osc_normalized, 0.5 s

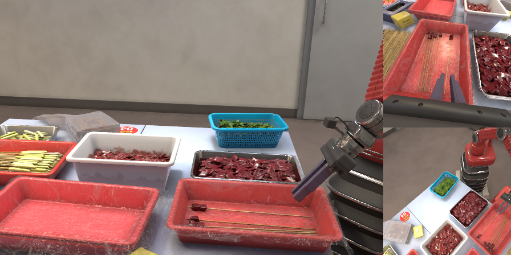R 755 91 69, 45 -43 -78, -72 -70 -3, 18. Camera 1655 701 613, -62 -72 -33, -76 65 2

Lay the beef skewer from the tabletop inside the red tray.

[-0.240, -0.026, 0.489, 0.016, -0.066, 0.023, -0.10]
